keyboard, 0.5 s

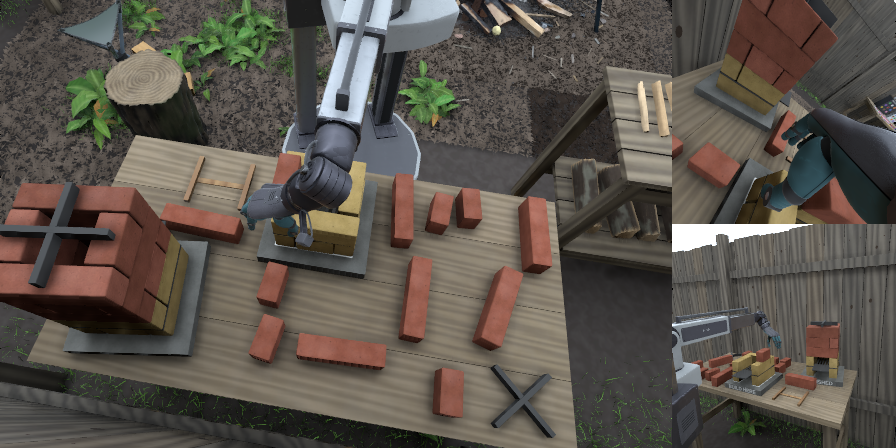R -104 761 360, 1 100 1, -98 1 22, 69, tips 15 6 122, 21 89 123, 4 90 123, -13 91 119, -28 91 104. Base. Camera 990, 4 90 44, 100 -4 0

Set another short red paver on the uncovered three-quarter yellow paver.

> a10 f83 s58 e1
